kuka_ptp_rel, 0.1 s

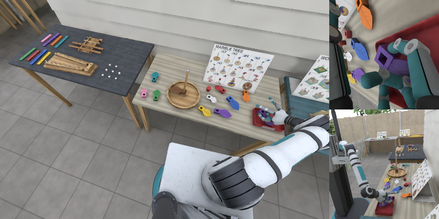R joints 52 82 55 -120 -66 -95, 614 -388 774, 58 53 -62, -77 11 -63, 85, tips 0 -107 139, 24 -8 147, -12 -17 93, -15 19 146, -97 -32 140. Torso joints 721. Camera 6 198 1649, 47 11 -88, 23 -97 0

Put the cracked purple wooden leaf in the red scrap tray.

PTP_REL {A1 0.01, A2 0.96, A3 -0.90, A4 0.02, A5 0.03, A6 -0.07}
GRIP(70.1)
